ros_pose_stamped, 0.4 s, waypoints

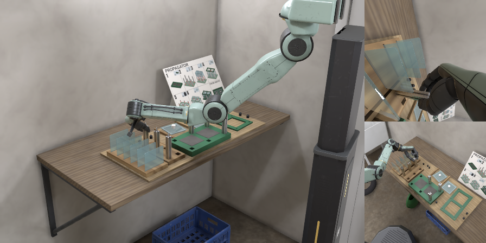R 753 46 993, -18 -68 -71, 97 -26 -1, 16, tips 19 37 148, 31 72 150, 8 72 150, -14 49 79. Base. Camera -383 1640 1913, 46 -79 -41, -86 -50 0
pose: {position: {x: 0.7525, y: 0.0460, z: 0.9930}, orientation: {x: 0.732, y: 0.565, z: -0.304, w: 0.231}}
gripper: {position: 0.0160}
thumb: {thumb_x: 0.0194, thumb_y: 0.0370, thumb_z: 0.1485}
index: {index_x: 0.0306, index_y: 0.0719, index_z: 0.1502}
middle: {middle_x: 0.0083, middle_y: 0.0723, middle_z: 0.1498}
ring: {ring_x: -0.0135, ring_y: 0.0486, ring_z: 0.0785}
base: {forward: 0.0000, left: 0.0000, turn_left: 0.000}

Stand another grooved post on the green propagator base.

pose: {position: {x: 0.7527, y: 0.0460, z: 0.9988}, orientation: {x: 0.733, y: 0.563, z: -0.300, w: 0.235}}
gripper: {position: 0.0010}
thumb: {thumb_x: 0.0213, thumb_y: 0.0526, thumb_z: 0.1437}
index: {index_x: 0.0298, index_y: 0.0619, index_z: 0.1473}
middle: {middle_x: 0.0075, middle_y: 0.0662, middle_z: 0.1471}
ring: {ring_x: -0.0135, ring_y: 0.0486, ring_z: 0.0730}
